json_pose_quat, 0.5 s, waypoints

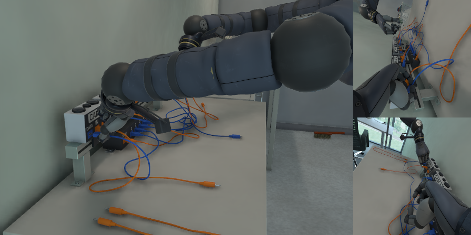R 524 10 145, -15 8 -99, 38 92 1, 16, tips 17 25 106, 17 68 107, 7 44 74, -10 40 66, -21 39 60. L 634 297 110, 60 -6 -80, 0 100 -8, 0, tips 18 -37 107, 19 -54 109, 7 -44 68, -10 -42 60, -21 -40 55. Base. Camera 276 953 397, 26 -91 -31, -96 -28 1
{"right": {"position": [0.524, 0.010, 0.145], "rotation": [0.082, -0.195, -0.977, -0.023], "gripper": 0.016, "thumb": [0.017, 0.025, 0.106], "index": [0.017, 0.068, 0.107], "middle": [0.007, 0.044, 0.074], "ring": [-0.010, 0.040, 0.066], "little": [-0.021, 0.039, 0.060]}, "left": {"position": [0.634, 0.297, 0.110], "rotation": [0.315, -0.012, 0.948, -0.038], "gripper": 0.000, "thumb": [0.018, -0.037, 0.107], "index": [0.019, -0.054, 0.109], "middle": [0.007, -0.044, 0.068], "ring": [-0.010, -0.042, 0.060], "little": [-0.021, -0.040, 0.055]}, "base": [0.000, 0.000, 0.000]}

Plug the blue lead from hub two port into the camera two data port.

{"right": {"index": [0.017, 0.069, 0.107], "middle": [0.007, 0.044, 0.073]}, "left": {"position": [0.646, 0.297, 0.110], "rotation": [0.318, -0.015, 0.948, -0.032], "thumb": [0.018, -0.040, 0.105], "index": [0.020, -0.051, 0.107]}}
